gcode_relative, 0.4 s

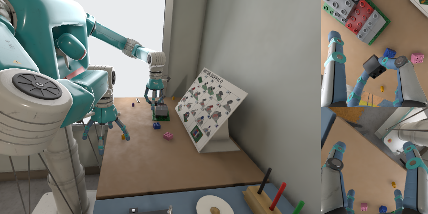R 273 -201 111, 0 1 -100, 0 100 1, 126, tips 0 -73 123, 72 0 123, 0 72 123, -72 0 123. L 443 106 115, 0 -1 -100, 99 -10 0, 25, tips 0 19 122, 81 0 120, 0 -19 122, -81 0 120. Base. Camera 410 -724 478, 7 90 -42, 100 -5 6

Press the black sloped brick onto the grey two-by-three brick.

T2 G91 G1 X12.9 Y31.5 Z-4.2 A0.6 B-0.2 C-2.9 S9.8
